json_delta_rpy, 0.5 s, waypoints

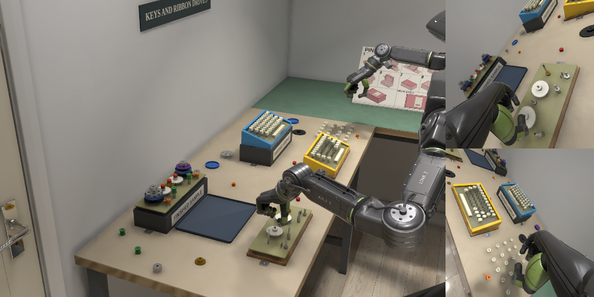R 384 -558 996, 1 0 -100, 86 50 1, 10, tips 17 29 106, 17 65 108, 6 43 74, -10 40 66, -21 39 59. L 447 327 885, 0 0 -100, -83 56 0, 10, tips 17 -29 106, 17 -65 108, 6 -43 73, -10 -41 63, -21 -39 59. Base. Camera 87 1541 1687, 36 -84 -41, -92 -40 0

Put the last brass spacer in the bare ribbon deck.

{"right": {"position": {"x": -0.2, "y": -0.4, "z": -0.2}, "rotation": {"roll": 0.1, "pitch": 0.0, "yaw": 0.0}, "grip": 0.11, "thumb": {"thumb_x": -0.1, "thumb_y": 0.0, "thumb_z": -0.1}, "index": {"index_x": -0.1, "index_y": -0.2, "index_z": -0.1}, "middle": {"middle_x": 0.0, "middle_y": 0.5, "middle_z": 0.5}, "ring": {"ring_x": -0.1, "ring_y": 0.0, "ring_z": 0.1}, "little": {"little_x": 0.6, "little_y": 0.0, "little_z": -0.2}}, "left": {"position": {"x": -26.8, "y": -124.0, "z": 38.7}, "rotation": {"roll": 0.3, "pitch": 0.5, "yaw": 5.8}, "thumb": {"thumb_x": 0.0, "thumb_y": 0.2, "thumb_z": 0.5}, "index": {"index_x": -0.1, "index_y": 0.6, "index_z": 0.0}, "middle": {"middle_x": 0.0, "middle_y": -0.1, "middle_z": 0.2}, "ring": {"ring_x": -1.0, "ring_y": 0.0, "ring_z": 2.7}, "little": {"little_x": 0.3, "little_y": 0.0, "little_z": 0.2}}, "base": {"forward": 0.1, "left": 0.1, "turn_left": 0.0}}
